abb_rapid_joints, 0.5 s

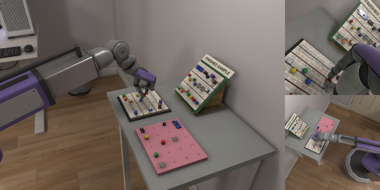R joints -34 99 136 -11 -66 18, 651 383 872, -4 -2 -100, 96 29 -4, 0, tips 15 37 122, 16 58 121, 7 34 79, -9 30 72, -17 31 64. Torso joints 480. Camera 597 -387 1379, 5 83 -56, 100 -7 -1
MoveAbsJ [-33.8,99.2,136.0,-10.8,-66.1,18.1], vmax, fine, tool0;
g_MoveTo 0.0;
Set_thumb [15.3,37.3,121.9];
Set_index [16.4,57.8,121.4];
Set_middle [6.6,33.5,78.8];
Set_ring [-8.6,29.6,71.9];
Set_little [-17.4,31.3,63.9];
Set_torso [480.0];

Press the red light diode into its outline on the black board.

MoveAbsJ [-40.0,98.4,171.8,-14.0,-67.4,24.7], vmax, fine, tool0;
Set_thumb [16.4,42.0,119.6];
Set_index [16.6,55.1,120.3];
Set_middle [6.6,33.5,79.0];
Set_ring [-8.1,29.3,70.4];
Set_little [-16.4,31.7,65.0];
